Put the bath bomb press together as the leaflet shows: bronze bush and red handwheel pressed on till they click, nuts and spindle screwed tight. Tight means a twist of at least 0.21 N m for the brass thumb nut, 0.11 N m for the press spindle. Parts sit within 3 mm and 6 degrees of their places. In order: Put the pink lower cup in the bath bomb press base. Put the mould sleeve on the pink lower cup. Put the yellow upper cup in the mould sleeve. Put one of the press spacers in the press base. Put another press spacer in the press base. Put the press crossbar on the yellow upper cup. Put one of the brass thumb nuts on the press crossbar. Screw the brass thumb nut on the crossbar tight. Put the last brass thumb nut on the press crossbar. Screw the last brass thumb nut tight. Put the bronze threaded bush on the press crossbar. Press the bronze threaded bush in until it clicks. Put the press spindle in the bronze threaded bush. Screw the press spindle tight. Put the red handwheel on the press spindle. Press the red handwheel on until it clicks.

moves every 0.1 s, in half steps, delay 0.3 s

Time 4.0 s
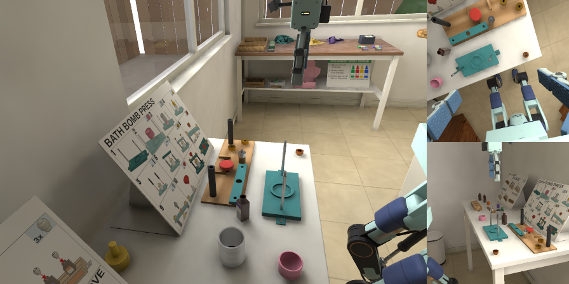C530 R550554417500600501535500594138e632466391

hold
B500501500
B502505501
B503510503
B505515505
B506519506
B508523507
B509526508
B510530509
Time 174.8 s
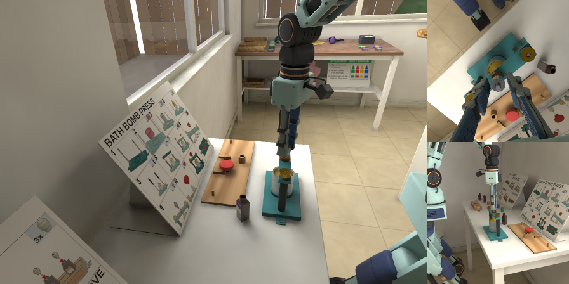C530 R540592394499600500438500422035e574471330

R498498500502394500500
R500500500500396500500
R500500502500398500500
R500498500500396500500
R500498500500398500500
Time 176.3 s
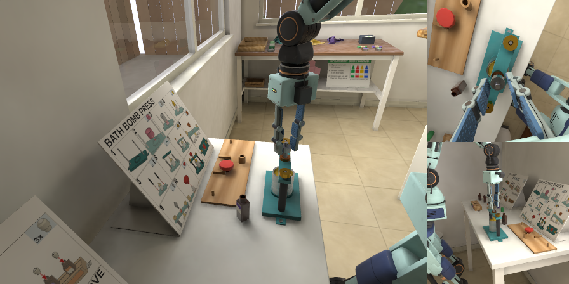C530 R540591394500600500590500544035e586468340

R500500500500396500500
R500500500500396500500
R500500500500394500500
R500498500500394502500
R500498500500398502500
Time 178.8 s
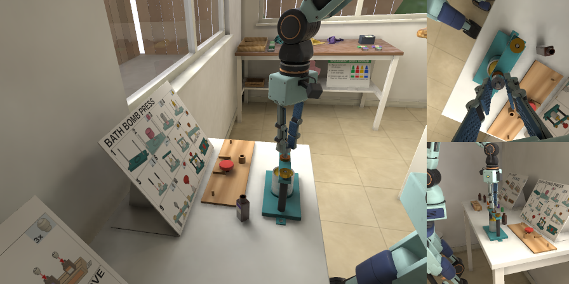C530 R540590394500600500415500448025e590468344

R500512500500508500500
R500514500500544500500
R500514500500584500500e488504493
R500514500500602500500
R500514500500604500500
R500514500500606500500
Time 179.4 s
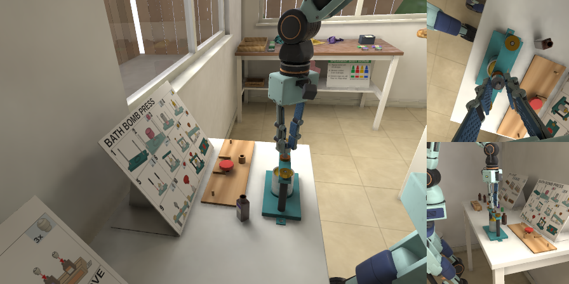C530 R540590394500600500405500469025e590468344

R500514500500610500500
R500514500498610500500
R500514500498606500500
R500514500500606500500
R500514500500606498500
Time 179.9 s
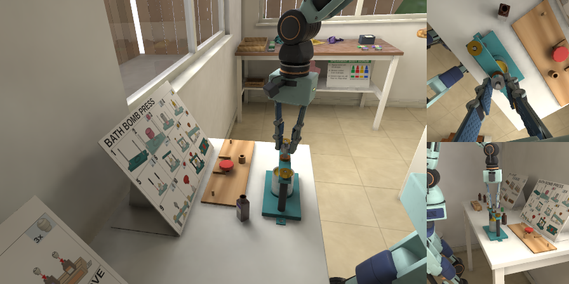C530 R540590394499600501422499563025e589468342

R500514502498606500500
R500514502498606500500
R500514500498606500500
R500514500500606498500
R502514500500608500500
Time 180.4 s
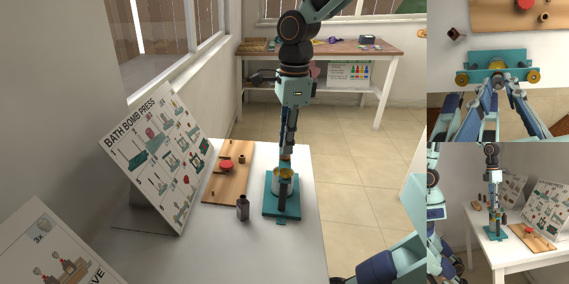C530 R540590394499600501511499599025e587468341

R502514500498606500500
R502514500498606500500e479504491
R502514500498608499500
R502514500500606498500
R502514500500608500500
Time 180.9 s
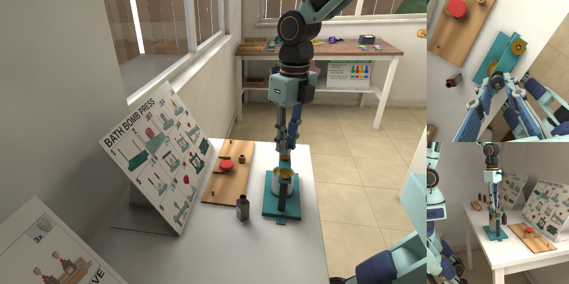C530 R540591394499600501589500545025e586468340

R502514500498606500500
R502514500498608500500
R502514500500608500500
R501514498500608498500
R501514498500606498500
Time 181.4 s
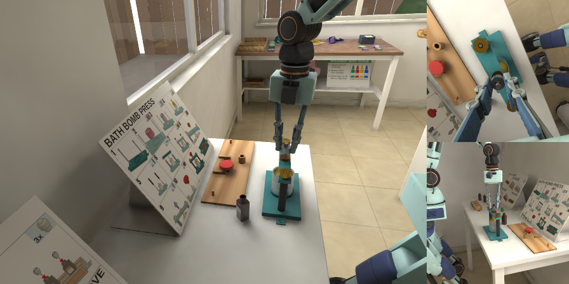C530 R540591394499600500586501450025e582469337

R501514498500606500500
R500514498500608500500e465512476
R500514498498610499500e458516471
R500514498498608499500
R500512498500600498500
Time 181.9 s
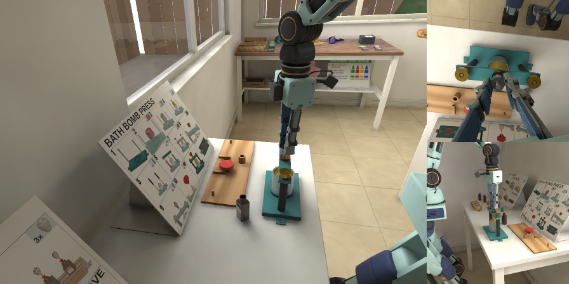C530 R540591394499600501504501400025e579470333

R500512500500560498500
R500512500500524500500
hold
hold
R500512500500500498510
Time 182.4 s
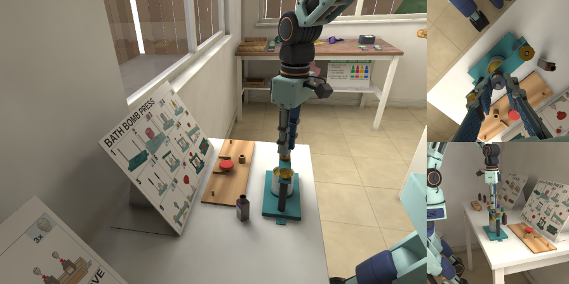C530 R540591393499600500433500426025e571473327

hold
hold
hold
R500500500500492500500
R500500500500456500500
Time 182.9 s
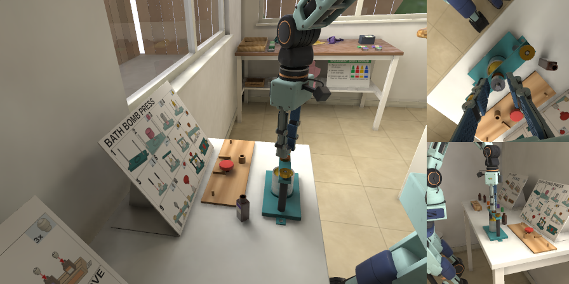C530 R540593394500600500432500426035e570474327

R500500500500418500500
R500498500500398500500
R498498500500398500500
R498498500500396502500
R500500502500396502500
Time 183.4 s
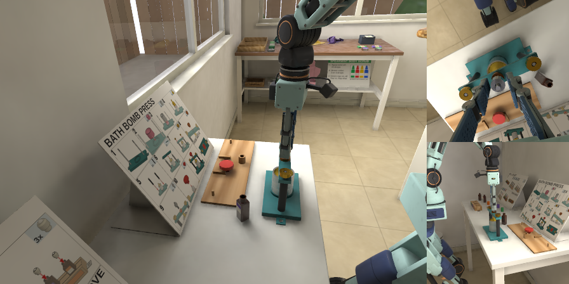C530 R540593394500600500468500405035e573472329

R502500501500396500500
R500500500500396500500
R498498500500396500500
R500498500500396500500
R500500500500396500500
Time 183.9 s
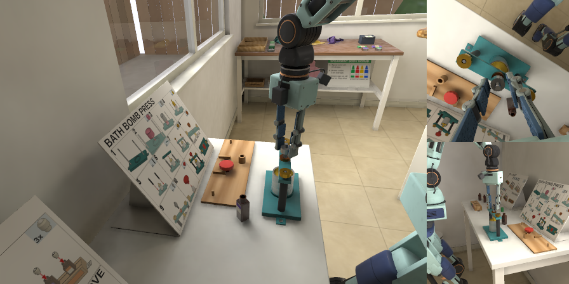C530 R540592394500600500562500422035e580470335

R500500500502396500500
R498500500502398500500
R500498500500394500500
R500498500500394500500
R500500500500398500500
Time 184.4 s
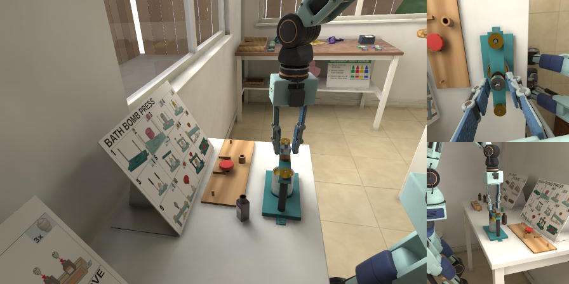C530 R540592394500600501600500508035e583469339

R500500498500396500500
R500500500500394500500
R500498500500396500500
R500498500500398500500
R500500500502396500500
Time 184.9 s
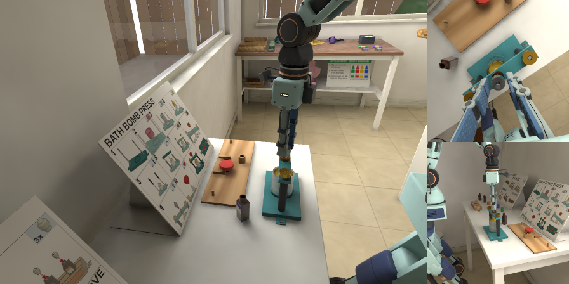C530 R540592394499600500548500588035e586468341

R500500500502396500500
R500498498500396500500
R500498498500394500500
R500500500500396500500
R500500500500396500500
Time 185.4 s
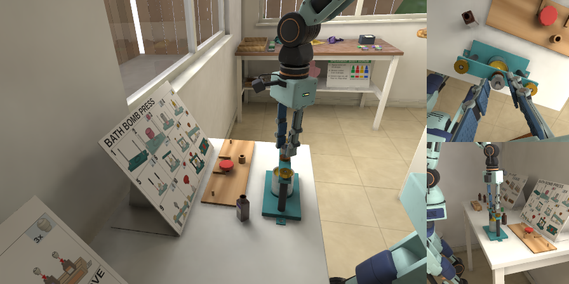C530 R540591394499600501453499588035e588468342

R500500500502396500500
R502500500502396500500
R502500500500398500500
R500498502500404500500
R500498502500440500500
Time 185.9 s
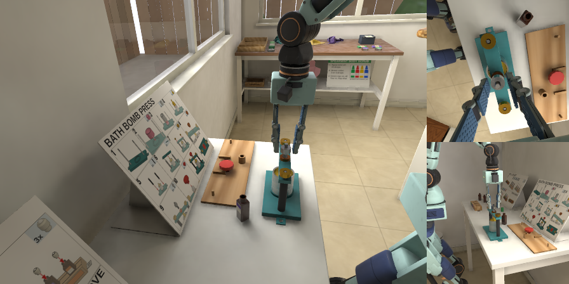C530 R540591394500600501400500509035e589468344

R500500500
hold
hold
R500500500500500500465
hold
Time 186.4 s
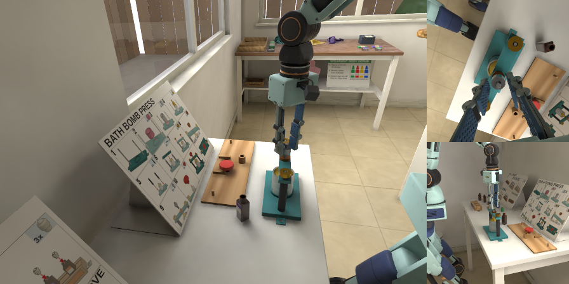C530 R540591394500600500411500455035e590468344

hold
hold
hold
hold
hold
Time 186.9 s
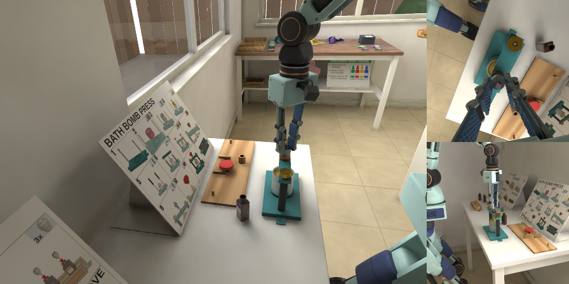C530 R540591394500600500411500455025e590468344

R500506500
R500512500500508500500
R500512500500544500500
R500514500500584500500
R500514500500604500500e486502493
R500514500500606500500
R500514500500606500500
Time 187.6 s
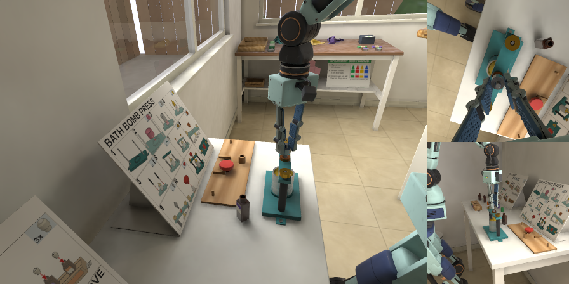C530 R540591394500600501405500467025e589468344

R500514500498606500500
R500514500498608500500
R500514500500608500500
R500514500500608500500
R500514500498608500500
